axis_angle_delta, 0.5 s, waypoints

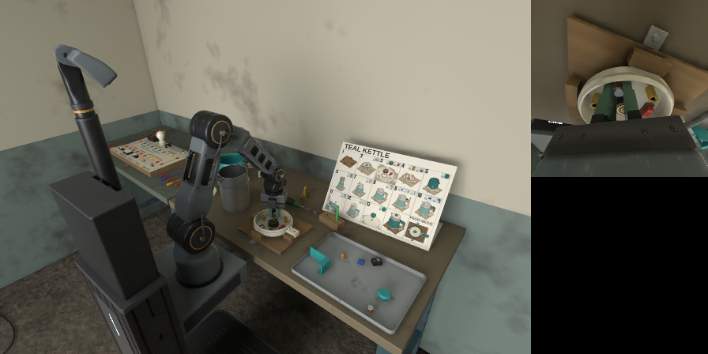R 426 -37 41, 0 1 -100, 44 -90 -1, 14. Base. Camera -334 -654 736, 67 57 -47, 63 -78 -6

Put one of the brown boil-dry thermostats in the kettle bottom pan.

position: 0.0 0.0 -0.8; gripper: 0.0
base: 0.0 0.0 0.0
